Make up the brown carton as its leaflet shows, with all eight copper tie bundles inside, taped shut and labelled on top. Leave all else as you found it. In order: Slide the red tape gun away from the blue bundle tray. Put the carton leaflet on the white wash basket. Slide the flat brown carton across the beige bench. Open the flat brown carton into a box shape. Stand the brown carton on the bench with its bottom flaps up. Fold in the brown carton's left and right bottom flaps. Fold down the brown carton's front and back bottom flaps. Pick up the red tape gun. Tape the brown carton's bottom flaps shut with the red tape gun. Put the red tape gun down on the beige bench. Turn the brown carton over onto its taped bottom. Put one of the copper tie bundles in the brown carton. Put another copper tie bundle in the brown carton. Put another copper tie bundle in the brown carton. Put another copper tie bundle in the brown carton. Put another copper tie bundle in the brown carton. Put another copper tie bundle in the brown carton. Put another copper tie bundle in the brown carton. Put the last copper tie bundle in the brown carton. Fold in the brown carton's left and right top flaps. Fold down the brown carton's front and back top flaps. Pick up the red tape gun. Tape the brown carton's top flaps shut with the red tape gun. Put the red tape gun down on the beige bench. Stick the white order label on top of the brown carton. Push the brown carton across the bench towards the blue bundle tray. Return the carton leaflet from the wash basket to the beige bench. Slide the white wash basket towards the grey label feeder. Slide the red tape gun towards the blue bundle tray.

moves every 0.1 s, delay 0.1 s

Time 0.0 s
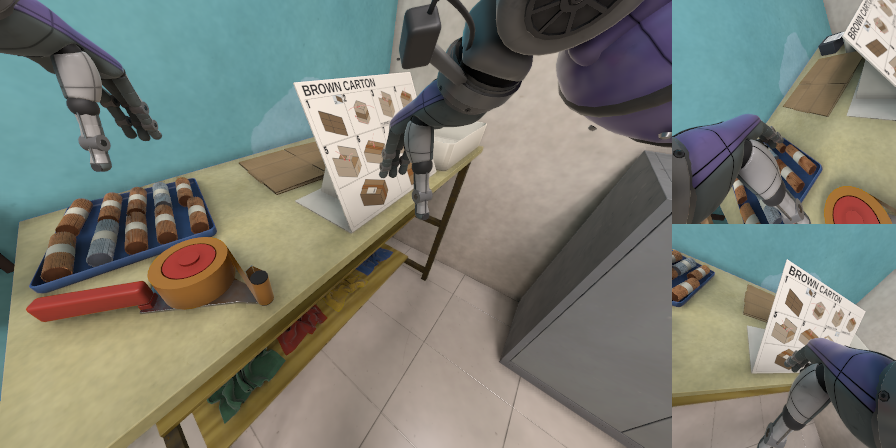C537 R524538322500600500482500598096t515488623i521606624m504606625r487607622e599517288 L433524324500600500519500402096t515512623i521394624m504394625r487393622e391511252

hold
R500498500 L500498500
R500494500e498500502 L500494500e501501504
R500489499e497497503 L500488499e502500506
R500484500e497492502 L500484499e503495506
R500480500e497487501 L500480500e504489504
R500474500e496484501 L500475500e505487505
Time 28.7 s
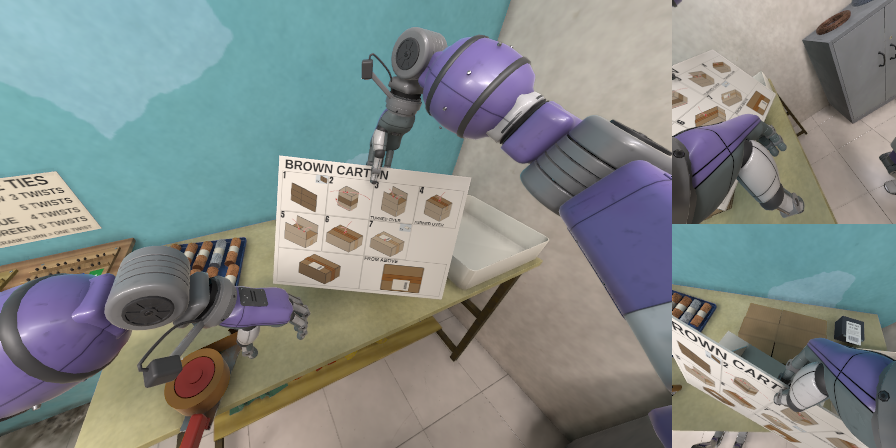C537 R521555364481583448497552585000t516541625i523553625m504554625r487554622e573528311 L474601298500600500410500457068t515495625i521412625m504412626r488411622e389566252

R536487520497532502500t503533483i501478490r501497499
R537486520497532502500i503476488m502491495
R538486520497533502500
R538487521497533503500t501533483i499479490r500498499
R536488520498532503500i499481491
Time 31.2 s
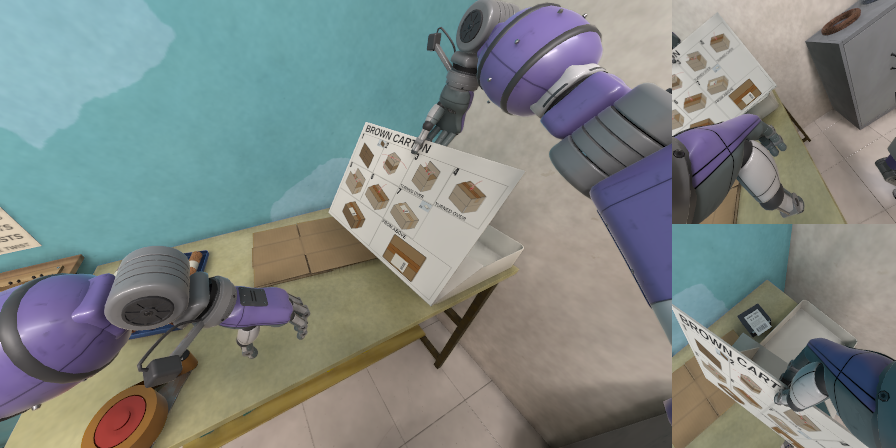C537 R548545380441578479559560554000t515541625i520554625m503553625r488551620e574520307 L474601298499600500410500457068t515495625i521412625m504412626r488411622e387566251

B517460493
B517458493
Rt499532483 B517458493
B517458493
B516460493
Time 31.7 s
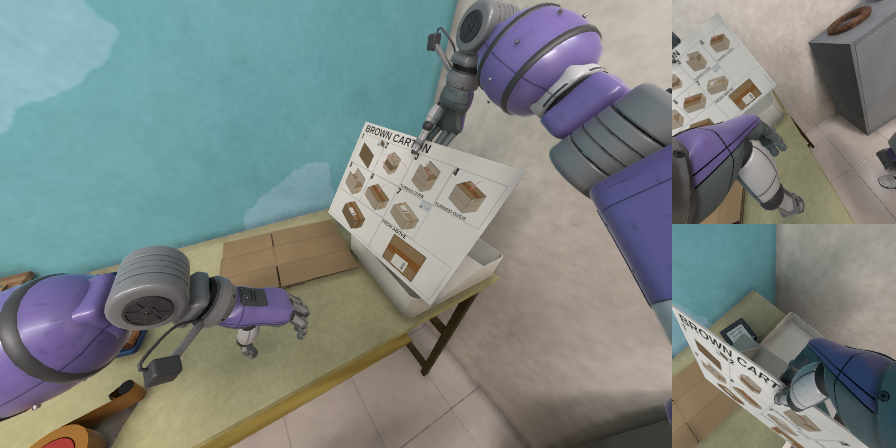C537 R548545380441578479560560554000t515541625i520554625m503553625r488551620e574520307 L474601298499600500410500457068t515495625i521412625m504412626r488411622e387566251

B516462493
B515463493
B515464494
B514466495
B513469495
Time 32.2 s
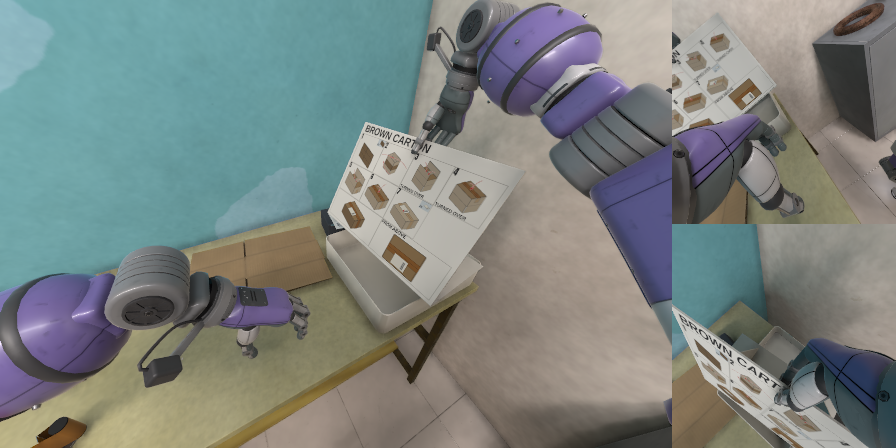C537 R547545380441578479559560553000t515541625i520554625m503553625r488551620e574520307 L474601298499600500410499457068t515495625i521412625m504412626r488411622e387566251

B512472495
B510476495
B509479496
B507482497
B505486498
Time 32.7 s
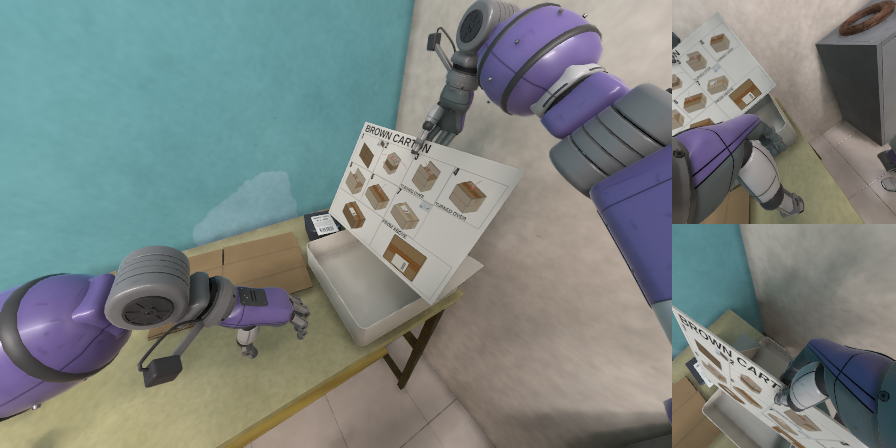C537 R547545380441578479559560554000t515541625i520554625m503553625r488551620e575520308 L474601298499600500410499457068t515495625i521412625m504412626r488411622e388566252

B504490499
B502495499
hold
hold
hold
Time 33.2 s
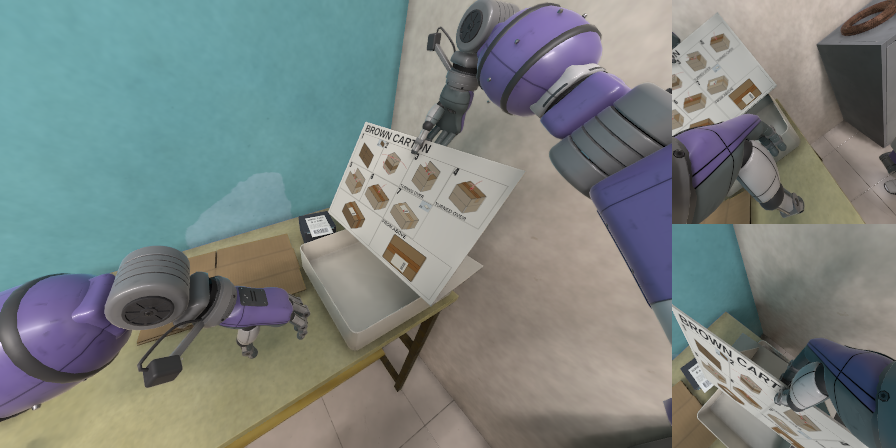C537 R547545380441578479559560553000t515541625i520554625m503553625r488551620e576520308 L474601298499600500410499457068t515495625i521412625m504412626r488411622e389566252

Rt498532483r500496498
hold
hold
hold
R502509502499500501500
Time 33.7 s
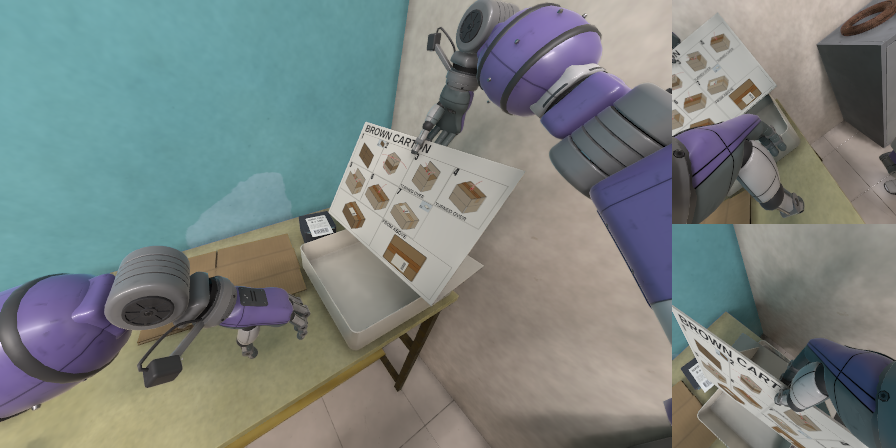C537 R548545380441578479559560554000t515541625i520554625m503553625r488551620e576520308 L474601298500600500410500457068t515495625i521412625m504412626r488411622e389566252

R504518504498500503500
R506525506497500504500
R506523505497500504500
R506524505497500503500
R505522504498500503500
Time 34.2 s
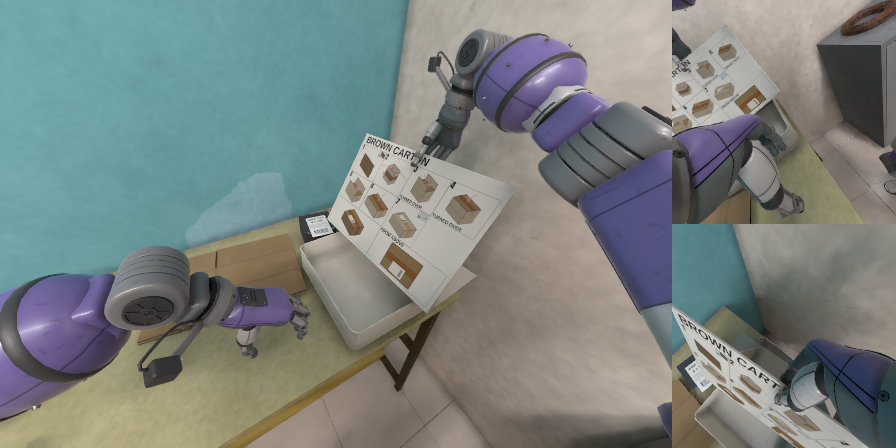C537 R549554382438574476557564551000t515541625i520554625m503553625r488551620e575524309 L474601298499600500410500457068t515495625i521412625m504412626r488411622e389566252

R503514503
hold
Rt498532484m502491496r501495497
hold
hold
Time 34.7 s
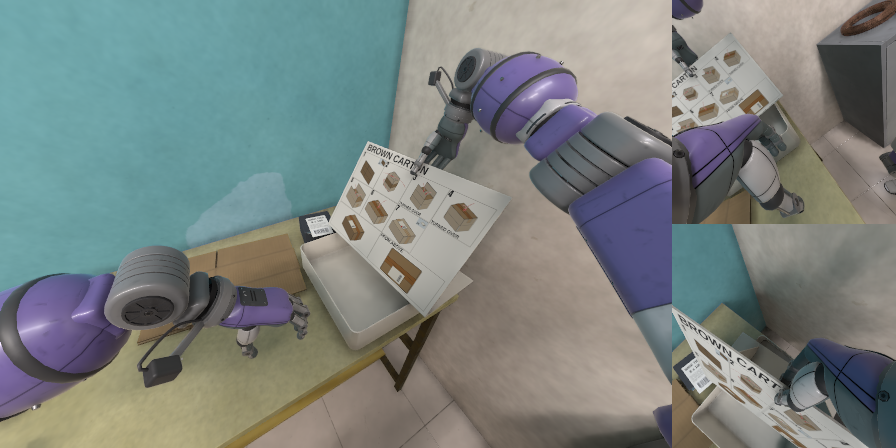C537 R551560384436573475555566551000t515541625i520554625m504553625r488550620e574527310 L474601298499600500410500457068t515495625i521412625m504412626r488411622e389566252

hold
R500501500
R500503499
R500505499
R500505500
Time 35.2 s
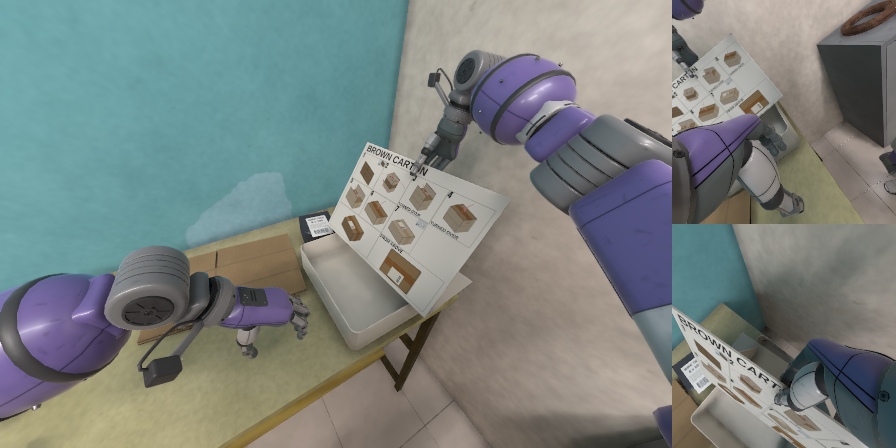C537 R551561384436573475555566551000t515541625i520554625m505553625r488550620e575527310 L474601298500600500410500457068t515495625i521412625m504412626r488411622e389566252

R500505500
R500505500
R500499500
hold
hold
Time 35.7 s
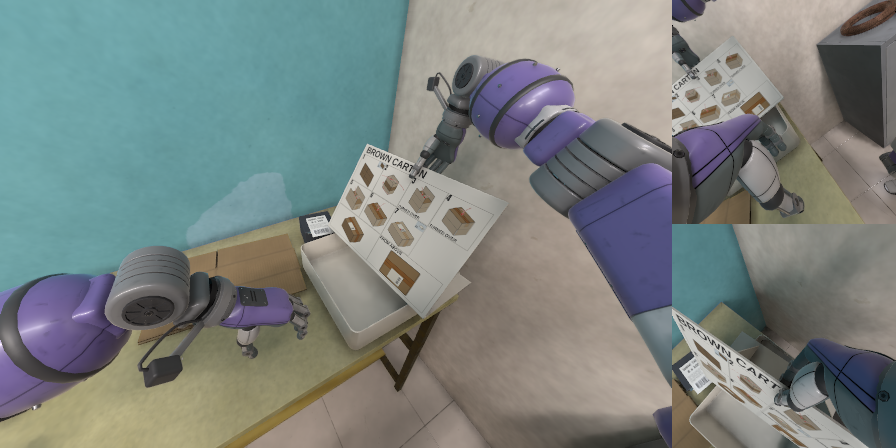C537 R551562384436573475555566550000t515541625i520553625m505553625r488550620e575528310 L474601298500600500410500457068t515495625i521412625m504412626r488411622e389566252

hold
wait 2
R500501499
R500503499
hold
hold
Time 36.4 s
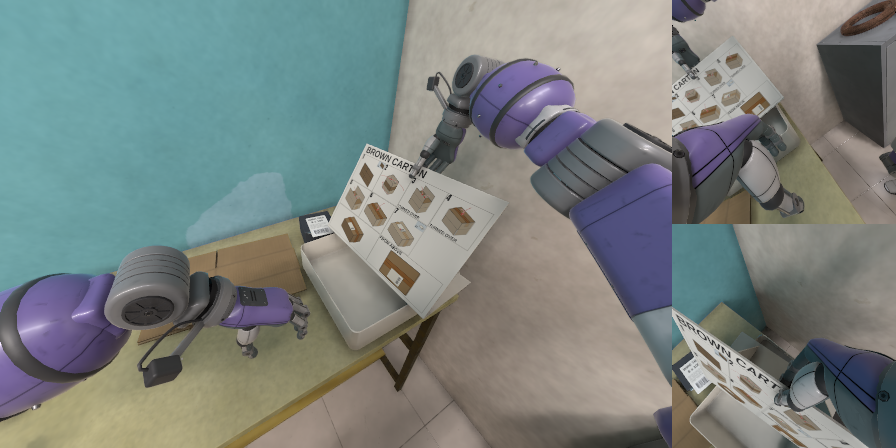C537 R550562384436573475555566551000t515541625i520553625m505553625r488550619e576528310 L474601298500600500410500457068t515495625i521412625m504412626r488411622e389566252

hold
R501500501
hold
R500500500
hold
R500500500
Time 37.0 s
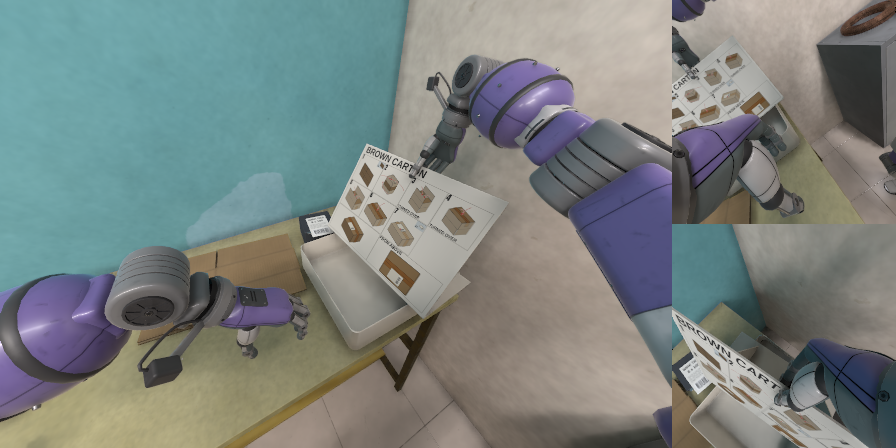C537 R550562384436573475555566551000t515541625i520553625m505552625r488550619e575528310 L474601298500600500410500457068t515495625i521412625m504412626r488411622e389566252

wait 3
Rt500531484i499482491m500493496r500497498 Lt500501500i500499500m500499500r500499500
R500500500500500500500t498516494i500491496m500497498r500498499 Lt500506500i500493500m500494500r500493500
Rt499500500i499500500m501500500r501500500 Lt501512500i500488500m500488500r500488500
Rt499499500i499501500m500501500r500501500 Lt501515499i500488500m500484500r500488500
Rt499499500i499502500m500502500r500502500 Lt500511498i500492500r500491500
Rt499499500i500502500m500502500r500502500 Li500494499r500493500
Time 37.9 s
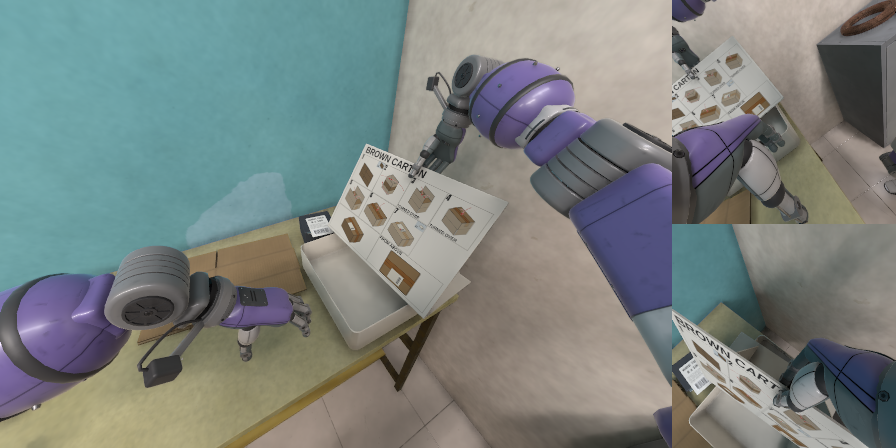C537 R550562384436573475556566551000t515539625i520554625m505553625r488551620e575528310 L474601298500600500410500457087t515504625i521402625m504403626r488402622e389566252

Rt499498499i500503500m500503500r500504500
Rt500491499i500509500m500508500r500510501 Lt500501500
Rt500487499i500514500m499514500r500512501
Rt501484500i501517500m499514500r500515502
Ri501510500m499511500r500512501
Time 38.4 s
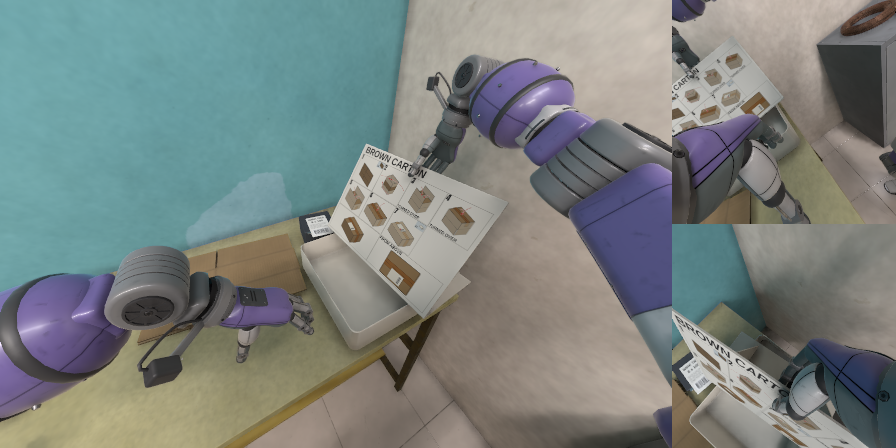C537 R550562384436573475555566551013t515533625i520561625m505560625r488559620e575528310 L474601298500600500410500457096t515512623i521394624m504394626r488393622e389566252

Rm500506500r499509501
hold
Rr500502500
hold
hold
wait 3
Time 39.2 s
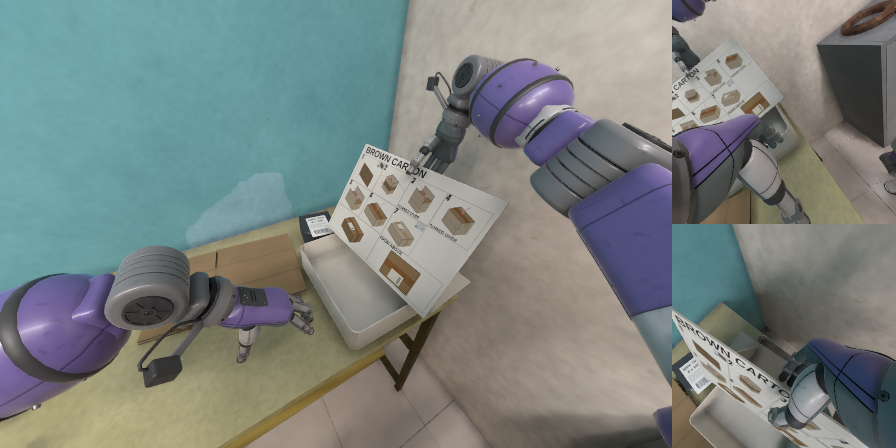C537 R550562384436573475555566551040t515519625i521574625m504574625r488575622e575528310 L474601298500600500410500457096t515512623i521394624m504394626r488393622e389566252

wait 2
R506490498 L485497500
R516474494 L462491499501500500500
R515467487501497499500 L445487498502500500500
R504472480503492497500 L440486498503501500500
R487483475505486496500 L439487499
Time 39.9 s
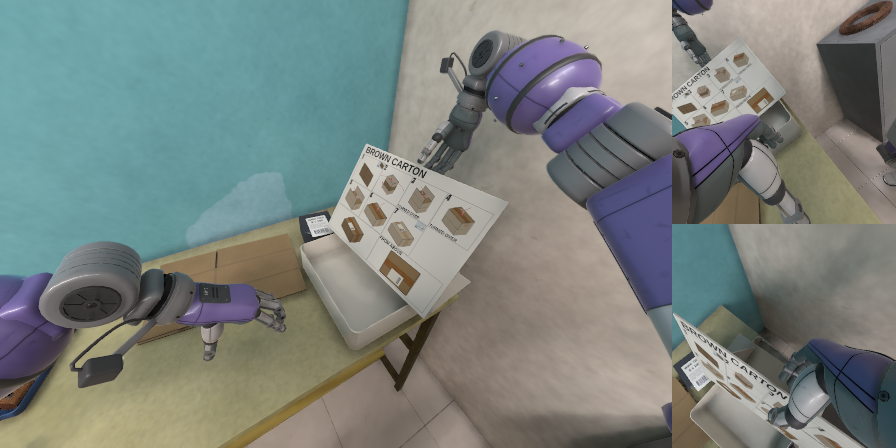C537 R555553380437573474555565553040t515519625i521574625m504574625r488575622e578524308 L458597298500600502410501457096t515512623i521394624m504394626r488393622e382559243

R472493473507482495500 L440487501502500500500
R459502473508479494500 L441488501503499500500
R448507472509475493500 L439487501504499501500
R443510471509474492500 L439488501504499501500
R444511471509474492500 L440489503504499501500
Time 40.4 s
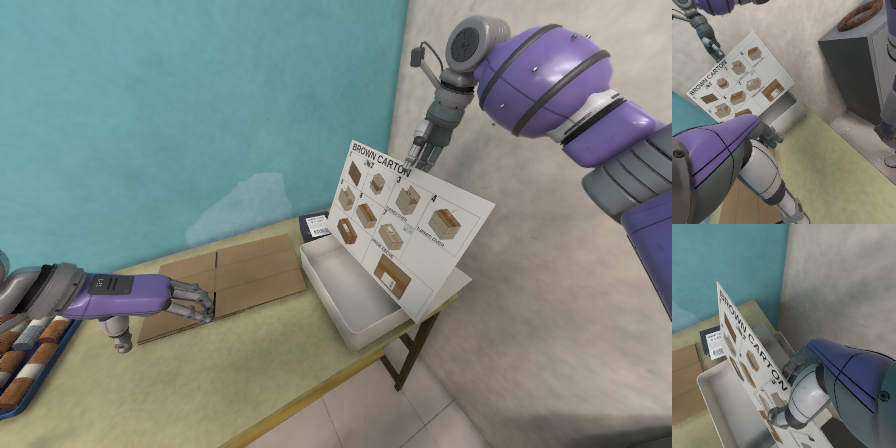C537 R540551368454583467541552575040t515519625i521575625m504574625r488575622e587527304 L431591298500600507410503457096t515512623i521394624m504394626r488393622e375544221

R455511474508477494500 L448492504504499500500
R468510479507481495500 L459494504504499501500
R479509482506485496500 L468495503503499501500
R483509483505486496500 L471495503503499501500
R485514477506483495500 L463496506504498501500
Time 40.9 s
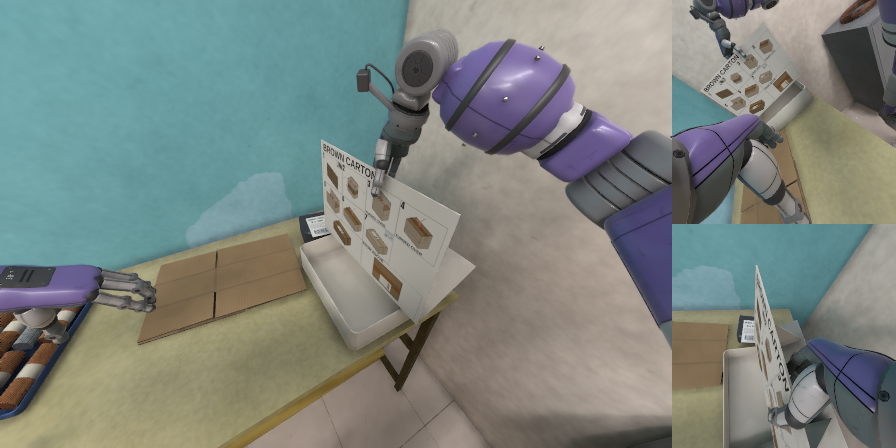C537 R520557355478592467512536592040t515519625i521575625m504574625r488575622e585530306 L405587300499599514411506455096t515512623i521394624m504394626r488393622e375536213

R487523467509476493500 L451496509506497501500
R494532458510471492500 L444497512507496502500
R503539453510470491500t498501499 L443498515508495503500
R507531463508477494500i500496500 L446501520509494504500
R505517480504488497500 L448503525510494505500
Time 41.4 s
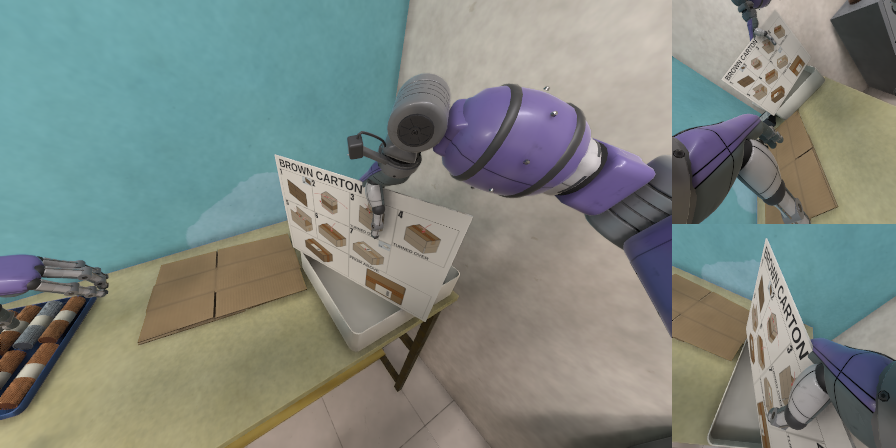C537 R517569337503598481475519595041t516519624i521575625m504574625r488575622e591535302 L379585306495597525414509450096t515512623i521394624m504394626r488393622e375536213

Rt498501500 L452509531510493507500
L456513538511492508500e502519525
L464516543511491509500e503518529
R504514500i501497500 L470519547511490510500e505519532
L477522549510490511500
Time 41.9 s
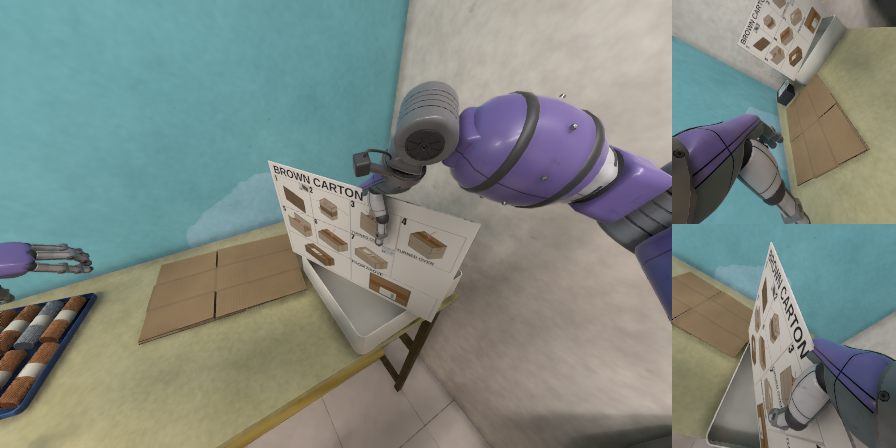C537 R518569335505599484471517594041t515519624i520575625m504574625r488575622e594536301 L356591324481589541420509441096t515512623i521394624m504394626r488393622e376546226

R504514500497498500500 L480525552509490512500
Rt499501500 L484527553509490512500
L488527555509489512500
R503514499 L493520542506492510500
L498509523503496506500
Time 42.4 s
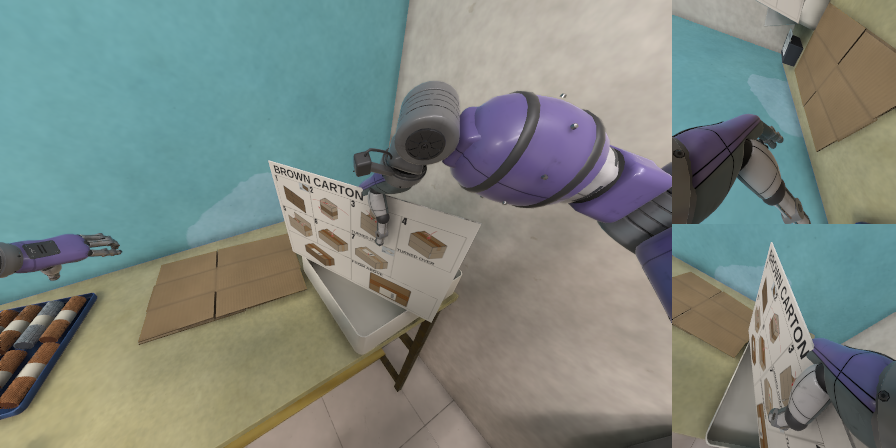C537 R518569335505599484471517594041t515519624i521575626m504574625r488575622e594536301 L346604349457577548430505429096t515512623i521394624m504394626r488393622e383557246

Rt500502500
hold
hold
hold
hold
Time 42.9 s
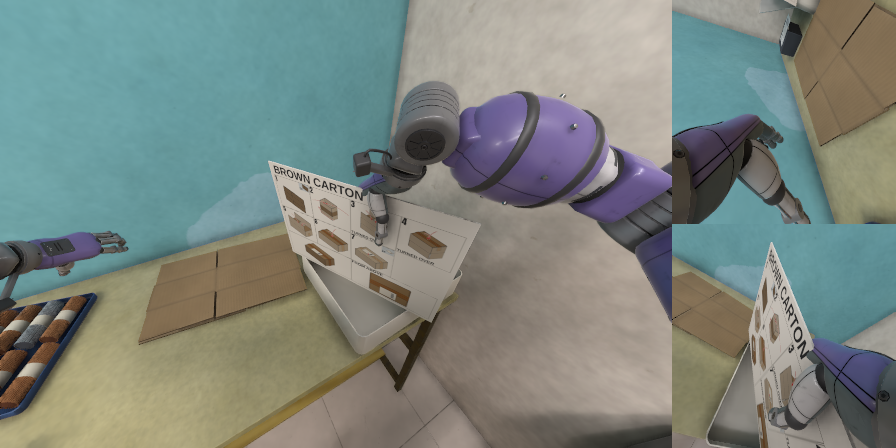C537 R518569335506599484471517594040t515520624i521575626m504574625r488575622e594536301 L345605352454574548431504428096t515512623i521394624m504394626r488393622e385559251

Ri501497499 L501499504
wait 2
Rt499501501
hold
L501500502
Rt499501500 B500500499
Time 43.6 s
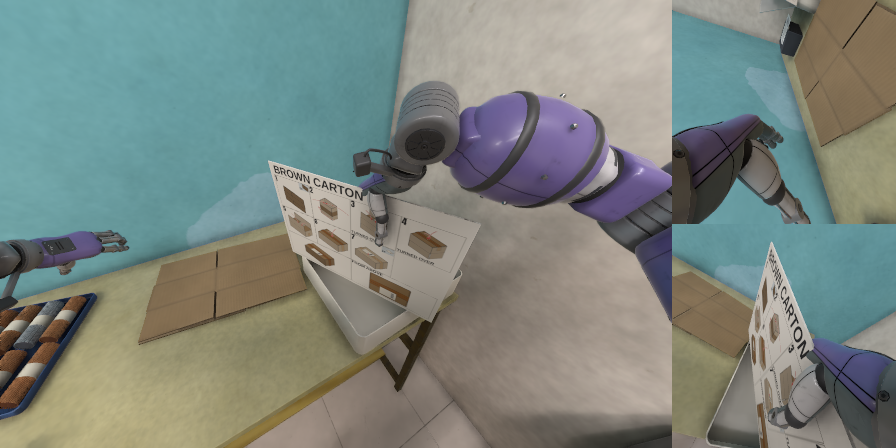C537 R518569335506599484471517594040t515519625i521575625m504574625r488575622e594535301 L345605353454574548431504428096t515512623i521394624m504394626r488393622e385559251

B500500497
Ri501496500 B500501495
Rt499501499 B500502493
B501502490
Ri500496500 B501502488
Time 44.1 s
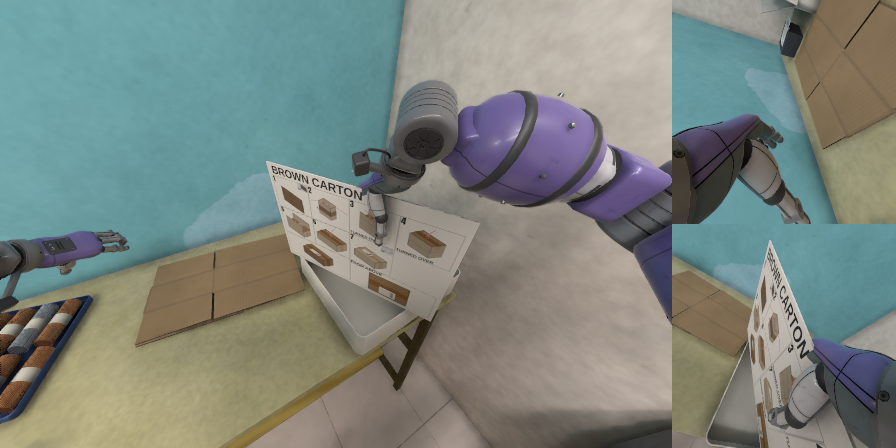C537 R518569335506598484471517594040t515519625i522575625m504574625r488575622e593535301 L345605353454574548431504428096t515512623i521394624m504394626r488393622e385559251

B501502486
Rt499501500 B501503485
B501503484
B501504483
Ri499498499 B500504482
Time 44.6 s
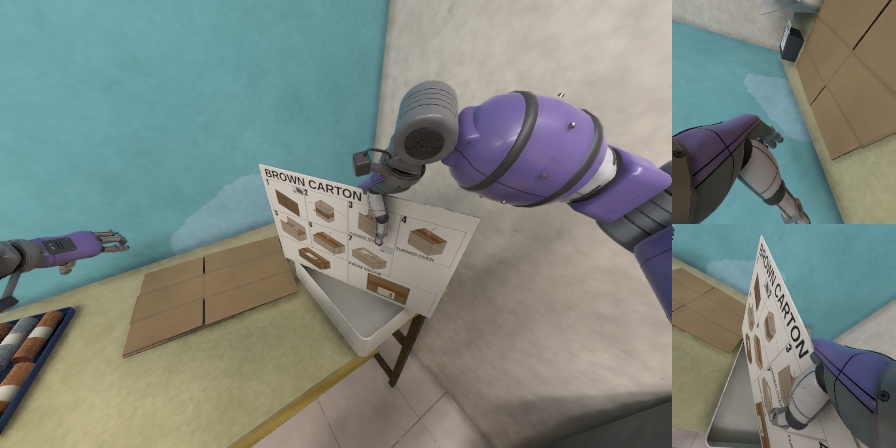C537 R517569335506598483469518594039t514520624i522573626m504574625r488575622e594535301 L345605353454574548431504428096t515512623i521394624m504394626r488393622e385559251

Ri499499499 B501504481
Rt501500500i499500500 B501503482
Rt501499500i500502500 B501503482
Ri500503500 B501503483
B501503484
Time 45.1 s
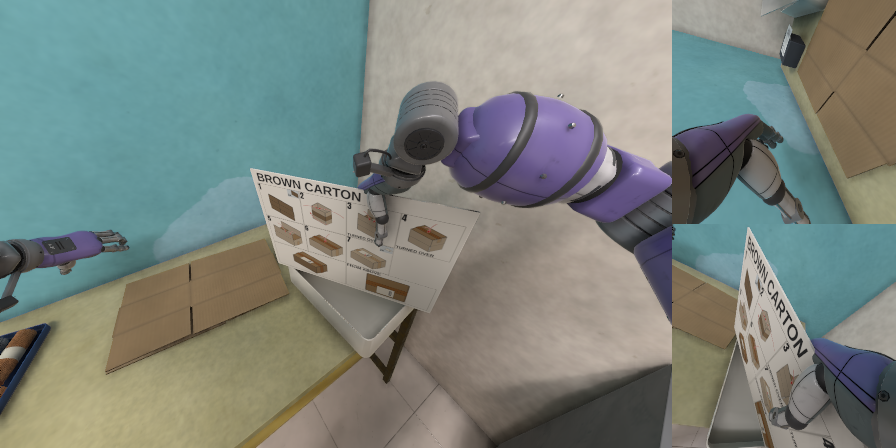C537 R518570335506598483469518593038t514520624i521572625m504574625r488575622e594536301 L345605353454574548431504428096t515512623i521394624m504394626r488393622e385559251

B501503485
B500503486
Rt501500500 B500502488
B500502490
B501502492
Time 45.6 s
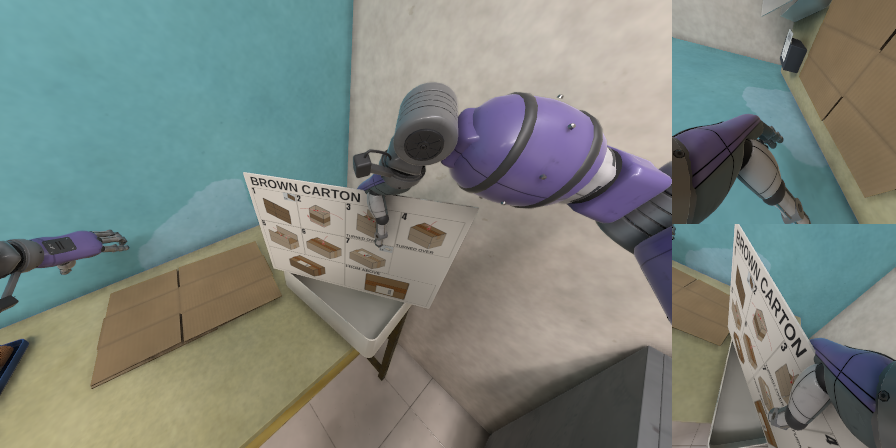C537 R518570335506598483469518593040t515519624i521574625m504574625r488575622e594536301 L345605353454574548431504428096t515512623i521394624m504394626r488393622e386559251

L501500501 B501501494
hold
B500501496
B500503485
B502507466
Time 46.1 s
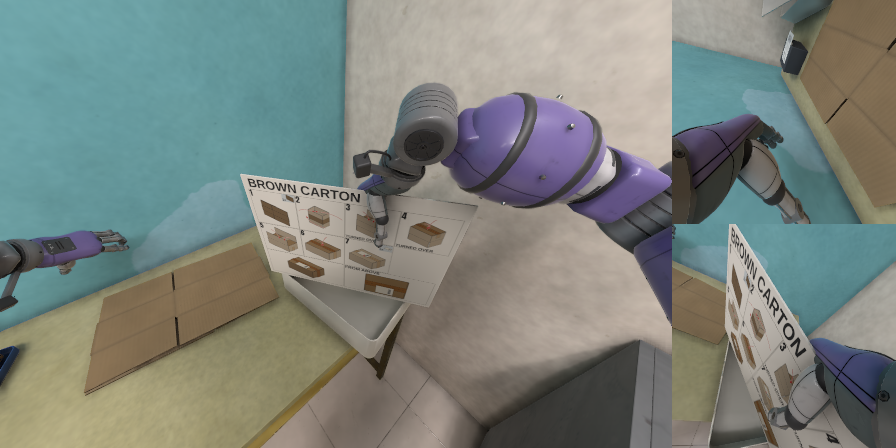C537 R518570335506598483469518593040t516519624i521574625m504574625r488575622e593536301 L345605353454574548431504428096t515512623i521394624m504394626r488393622e385559251

Rt499500500 B503510450
B504512440
B503511443
B503509452
B502505472
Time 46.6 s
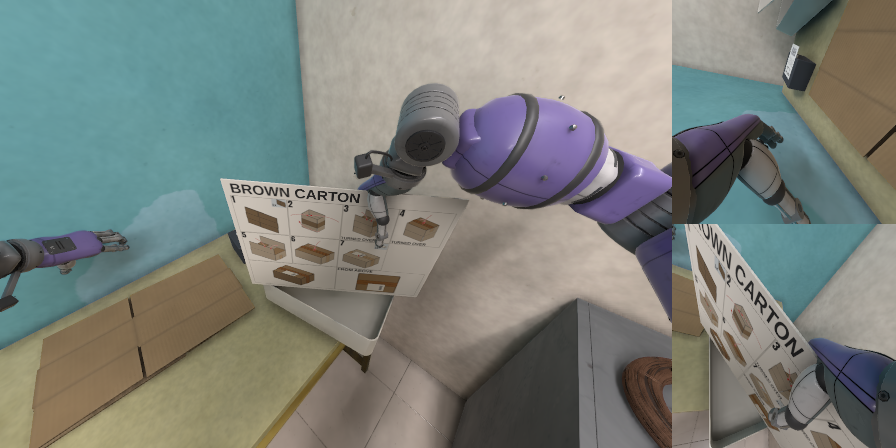C537 R518570335506598483469518593040t515519624i521574625m504574625r488575622e593536302 L345605353454574548431504428096t515512623i521394624m504394626r488393622e386559249

hold
hold
hold
hold
hold
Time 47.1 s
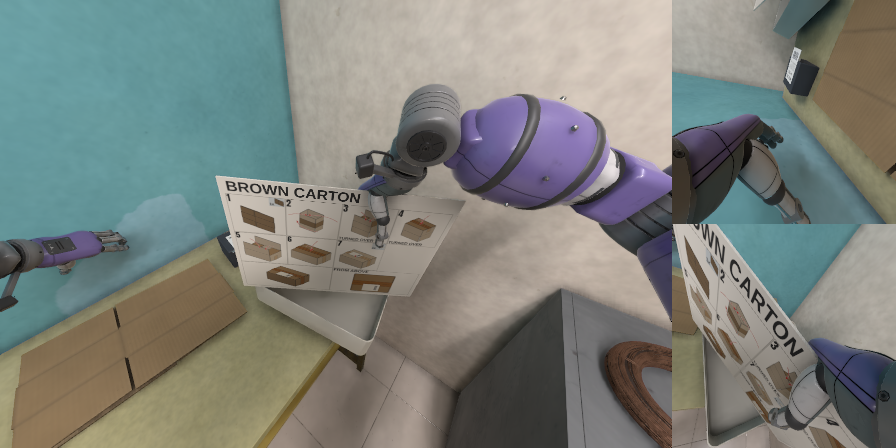C537 R518570335505598483469518593040t515519624i521574625m504574625r488575622e594536300 L345605353454574548431504428096t515512623i521394624m504394626r488393622e385559251

hold
R500504502499500500500 L501505501
R500513502e499516506 L501515500498500500500e500518501
R501525503498500500500e499532511 L501526500e499533499
R502537501e499543513 L501535499498500499500e498543499
R500501502500500500500m500501500r500501500e500503503 L500499502500500500500e495503497
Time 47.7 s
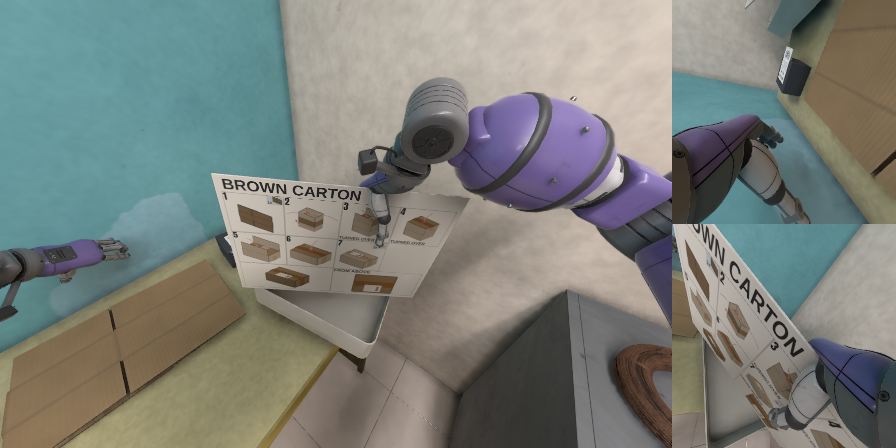C537 R517568333504599484468516593040t515519624i521574625m504574625r488575622e594538300 L346609349454576547431502428096t515512623i521394624m504394626r488393622e386563249

R502501504t500499500e501492496 Le499486499
R502502507
hold
hold
hold
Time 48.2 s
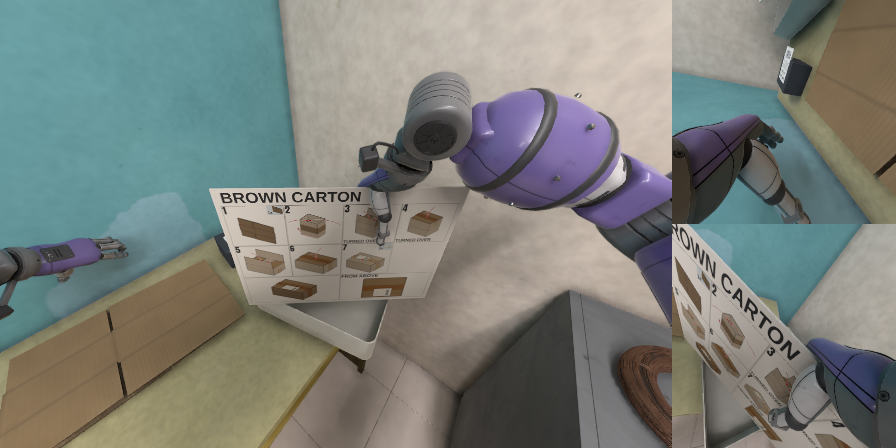C537 R517567332503599484468516593042t515518624i521574625m504575625r488575622e594538299 L346607349454575547431502428096t515512623i521394624m504394626r488393622e385563247

Rt501501500
hold
R500498500500501501500
R499492499500502501500
R496487498502504502500
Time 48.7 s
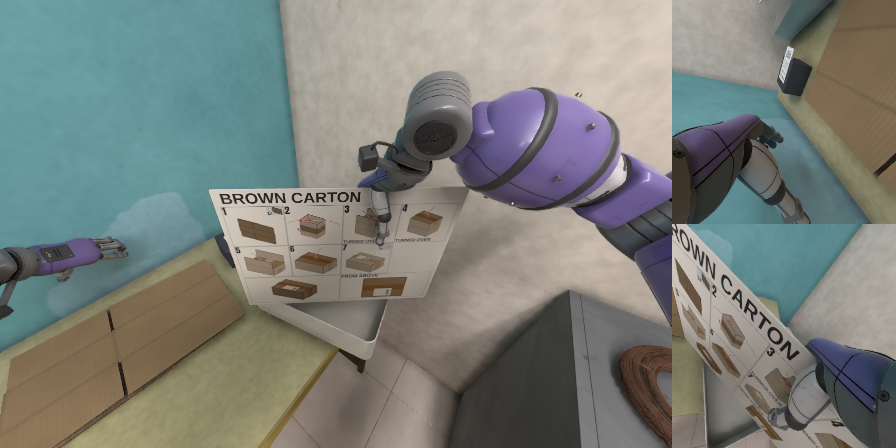C537 R517567332503599484468516593041t515519624i521574625m504575625r488575622e594538299 L346607349454575547431503428096t515512623i521394624m504394626r488393622e385563247

R493484497503506504500
R490484494504507505500
R488483493505509505500
R487484492506510506500
R486484492506510506500
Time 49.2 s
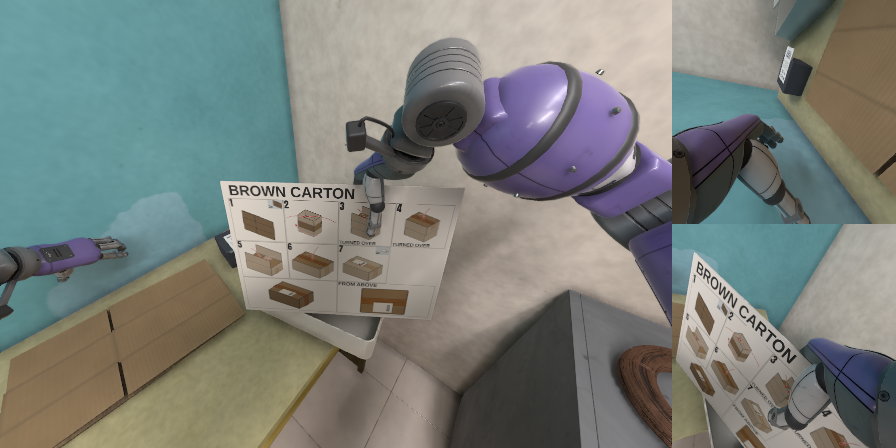C537 R512558330495599491479508597041t515519624i521574625m504575625r488575622e591535301 L346607349454575547431503428096t515512623i521394624m504394626r488393622e385563247

R486485492506510506500i500501501
R487485492505509506500
R491490495504506504500
Rt499500500i501498500
hold
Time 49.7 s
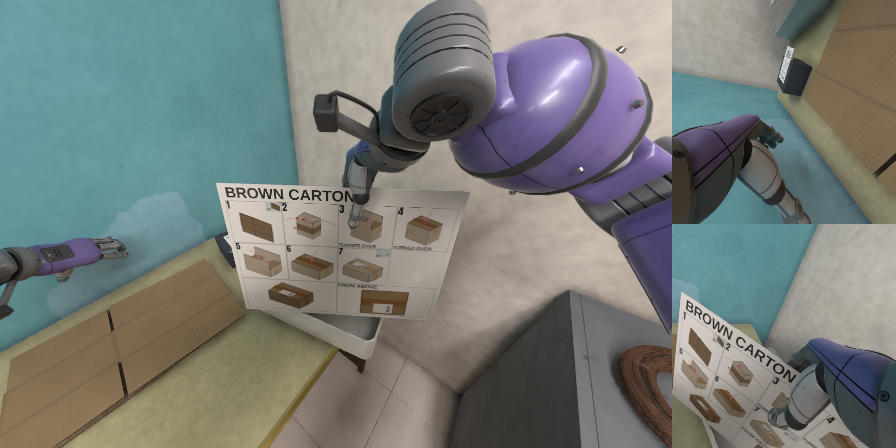C537 R506551327485599502493497600042t515519624i521576626m504575625r488575622e586531304 L346608349454575547431503428096t515512623i521394624m504394626r488393622e386563247

R500501500
hold
Ri500499499
hold
R500501500
Ri499499500
R500501500
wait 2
R498501501498501499500t500505500i501500500m500495500r500495500e497496501
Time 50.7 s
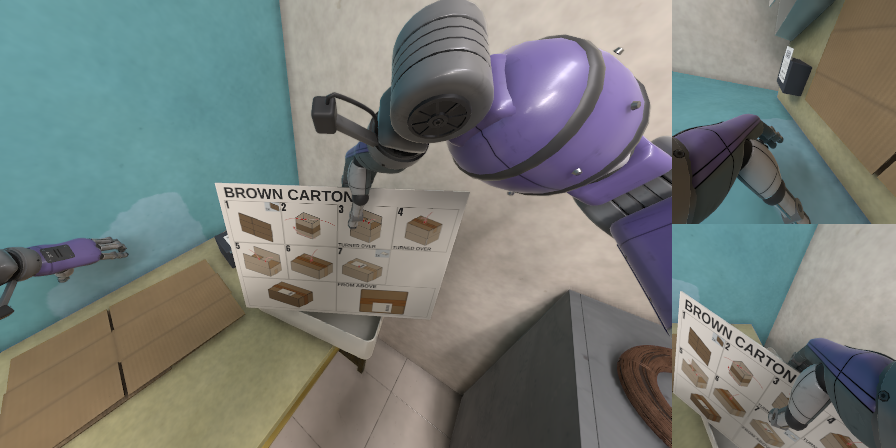C537 R506551327485599502493497600041t515519624i521575625m504575625r488575622e586531304 L346608349454576547431502428096t515512623i521394624m504394626r488393622e386563247

R495501503496503499500i500501500e494492503
R494500504495503499500m500495500r500495500e492490504
R494501504496503499500t500504500m499500500r500495500e493493504
R494500504496503499500t500504500m500501500r500495500e493491503
R494500504496503499500t500504500r500495500e493490502
